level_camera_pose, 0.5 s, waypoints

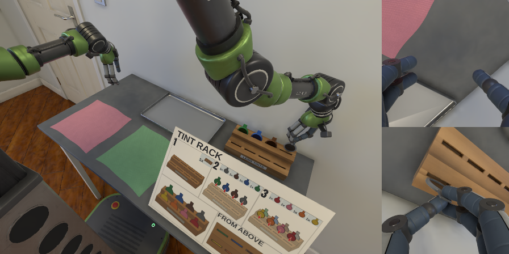R 426 529 464, -21 98 -1, -97 -21 -9, 0, tips 0 -6 144, 12 4 146, -12 2 145. L -312 492 778, 7 99 16, -3 -16 99, 69, tips 0 44 146, 12 -43 147, -12 -43 147. Base. Camera 661, 5 72 69, 100 -7 0
R606632366479598499403479491000t500500500i500500500m500500500 L422623445507599516497484599069t500500500i500500500m500500500 B500500500

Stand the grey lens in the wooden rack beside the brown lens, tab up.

R606635366477597499403477489000t500508496i500492496m500496498 L422623445507599516497484599070
